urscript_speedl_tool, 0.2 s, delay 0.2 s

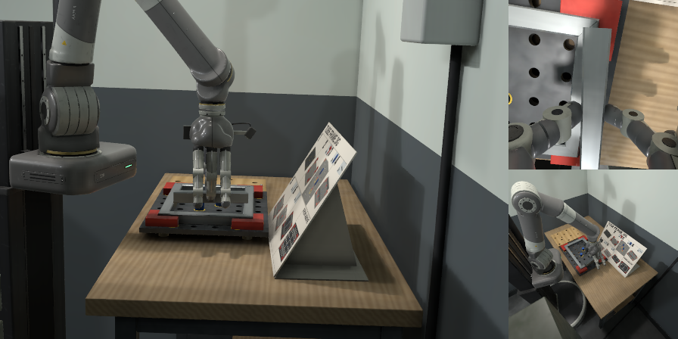R -88 379 1548, 1 100 -2, 9 -3 -100, 18, tips 0 -23 175, 30 102 174, 0 19 177, -30 95 176. Base. Camera 483, 1 21 98, 100 -4 0

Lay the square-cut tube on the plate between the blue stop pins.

speedl(in_tool([-0.003, -0.241, -0.001, -0.01, 0.03, 0.19]), a=5)
rq_move(248)
set_thumb([0.000, 0.000, 0.000])
set_index([0.000, 0.000, 0.000])
set_middle([0.000, 0.000, 0.000])
set_ring([0.000, 0.000, 0.000])
set_base([0.000, 0.000, 0.00])
